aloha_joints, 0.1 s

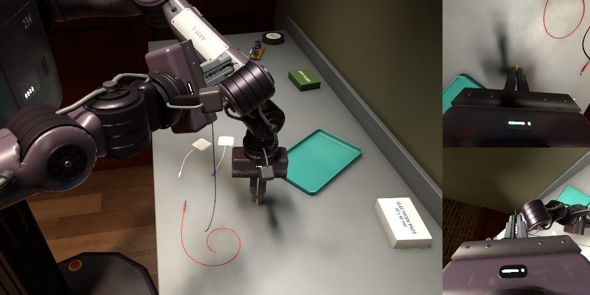R joints -29 93 35 132 -8 13 161, 495 -125 375, 56 82 -10, 28 -31 -91, 4. L joints 97 -12 -122 50 -68 26 64, 563 -52 27, -1 0 -100, -100 2 1, 4. Torso joints 721. Camera 502 -642 636, -2 78 -63, 100 1 -2
[1.685, -0.205, -2.123, 0.869, -1.183, 0.450, 1.110, 0.04, -0.501, 1.622, 0.614, 2.296, -0.132, 0.232, 2.805, 0.03, 0.721]

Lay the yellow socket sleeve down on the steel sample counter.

[1.655, -0.224, -2.136, 0.838, -1.166, 0.439, 1.107, 0.00, -0.502, 1.623, 0.613, 2.296, -0.131, 0.232, 2.805, 0.00, 0.721]
